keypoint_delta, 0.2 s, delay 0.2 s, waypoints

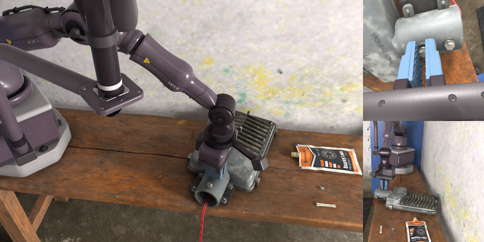R 82 613 509, 0 100 0, -46 0 -89, 9. Camera 695, 0 67 74, 100 0 0

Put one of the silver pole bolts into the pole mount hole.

R500502500509499486492499516
